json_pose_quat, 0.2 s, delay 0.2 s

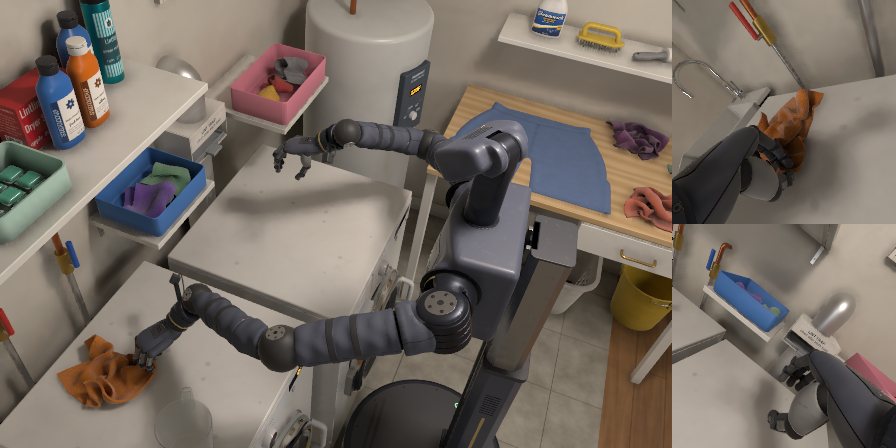R 580 -252 1087, 27 6 -96, 96 5 27, 42, tips 15 18 124, 21 75 125, 4 76 125, -13 76 122, -27 78 109. L 731 307 873, 11 13 -99, -66 -74 -17, 2, tips 16 -41 123, 21 -57 125, 4 -59 125, -12 -55 122, -28 -58 109. Base. Camera 105 989 2224, 18 -68 -71, -95 -31 6
{"right": {"position": [0.580, -0.252, 1.087], "rotation": [0.078, 0.680, 0.719, 0.117], "gripper": 0.042, "thumb": [0.015, 0.018, 0.124], "index": [0.021, 0.075, 0.125], "middle": [0.004, 0.076, 0.125], "ring": [-0.013, 0.076, 0.122], "little": [-0.027, 0.078, 0.109]}, "left": {"position": [0.731, 0.307, 0.873], "rotation": [0.080, -0.931, 0.355, -0.029], "gripper": 0.002, "thumb": [0.016, -0.041, 0.123], "index": [0.021, -0.057, 0.125], "middle": [0.004, -0.059, 0.125], "ring": [-0.012, -0.055, 0.122], "little": [-0.028, -0.058, 0.109]}, "base": [0.000, 0.000, 0.000]}

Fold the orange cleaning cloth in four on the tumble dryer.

{"right": {"position": [0.579, -0.253, 1.088], "gripper": 0.043}, "left": {"position": [0.712, 0.249, 0.886], "rotation": [0.109, -0.919, 0.375, -0.058], "gripper": 0.000, "thumb": [0.016, -0.044, 0.121], "index": [0.020, -0.053, 0.124], "middle": [0.004, -0.056, 0.125], "ring": [-0.012, -0.053, 0.122], "little": [-0.027, -0.056, 0.110]}}
